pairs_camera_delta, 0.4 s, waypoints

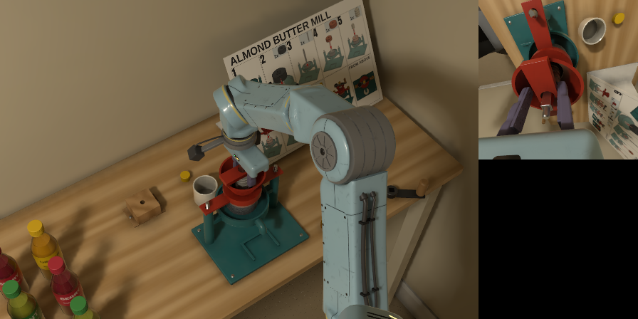R -1 14 1328, 0 62 78, -56 -65 51, 40. Base. Camera 2062, 1 -62 -79

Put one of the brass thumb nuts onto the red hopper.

position x=-1 y=-14 z=-10 | base forward=+0 left=+0 turn_left=+0.0
